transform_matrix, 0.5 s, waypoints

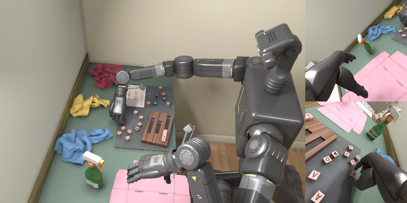R 601 -48 36, 0 0 -100, -8 100 0, 16, tips 15 25 125, 15 68 126, 7 44 74, -10 40 66, -22 40 59. L 377 350 275, 0 0 -100, -100 0 0, 96, tips 15 12 123, 21 -106 124, 4 -106 125, -13 -107 122, -28 -104 102. Base. Camera 337 762 1014, 10 -71 -70, -97 -22 8
right matrix: -0.997 -0.083 -0.005 0.601 -0.083 0.997 -0.003 -0.048 0.005 -0.003 -1.000 0.036; gripper: 0.016; thumb: 0.015 0.025 0.125; index: 0.015 0.068 0.126; middle: 0.007 0.044 0.074; ring: -0.010 0.040 0.066; little: -0.022 0.040 0.059
left matrix: 0.000 -1.000 -0.002 0.377 -1.000 0.000 -0.002 0.350 0.002 0.002 -1.000 0.275; gripper: 0.096; thumb: 0.015 0.012 0.123; index: 0.021 -0.106 0.124; middle: 0.004 -0.106 0.125; ring: -0.013 -0.107 0.122; little: -0.028 -0.104 0.102
base: 0.000 0.000 0.000

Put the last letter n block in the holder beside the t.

right matrix: -0.997 -0.083 0.003 0.602 -0.083 0.997 -0.003 -0.048 -0.003 -0.003 -1.000 0.030; gripper: 0.012; thumb: 0.015 0.029 0.125; index: 0.015 0.064 0.126; middle: 0.006 0.044 0.074; ring: -0.010 0.041 0.066; little: -0.021 0.039 0.059
left matrix: 0.000 -1.000 -0.001 0.377 -1.000 0.000 -0.001 0.350 0.001 0.001 -1.000 0.275
